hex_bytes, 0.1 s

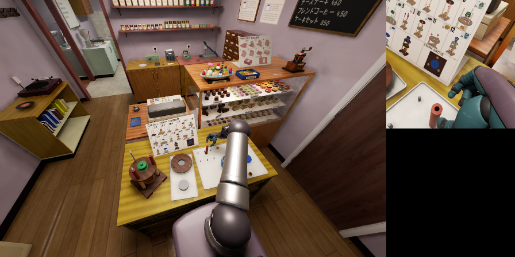R 135 842 684, -35 91 -22, -54 0 84, 22, tips 15 21 124, 15 72 125, 6 43 74, -10 41 66, -21 39 60. Base. Camera 979, 0 70 72, 100 0 0

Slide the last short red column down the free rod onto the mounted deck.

7FC806866800800800C5E800800800800800800800800800800800800800800800800800800
